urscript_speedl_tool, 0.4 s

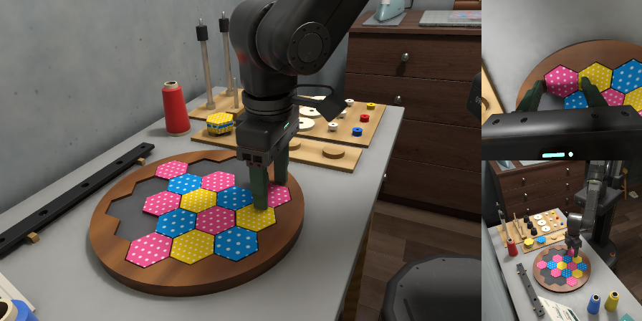R 26 300 425, 0 100 0, -48 0 -88, 64. Camera 334, -4 51 86, 100 7 0

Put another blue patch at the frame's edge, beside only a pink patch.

speedl(in_tool([-0.068, -0.098, -0.105, 0.00, 0.00, -0.01]), a=5)
rq_move(106)
